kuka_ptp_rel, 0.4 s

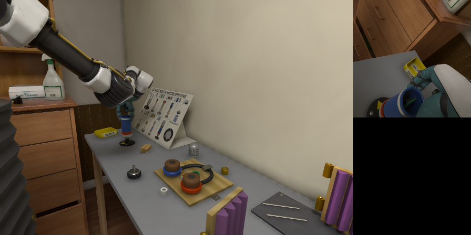R joints 29 42 68 69 -84 -62, 494 -461 138, 0 0 -100, 65 76 0, 46, tips 15 16 125, 23 77 126, 6 76 126, -10 40 66, -22 39 59. Torso joints 442. Base. Camera -488 -397 402, 91 -32 -26, -32 -95 2

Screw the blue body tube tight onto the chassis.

PTP_REL {A1 -12.63, A2 1.94, A3 16.10, A4 -10.94, A5 15.24, A6 35.04}
GRIP(29.7)
SET_thumb({thumb_x 0.2, thumb_y 5.6, thumb_z -1.3})
SET_index({index_x 0.1, index_y -2.1, index_z -0.4})
SET_middle({middle_x 0.1, middle_y -2.8, middle_z -1.2})
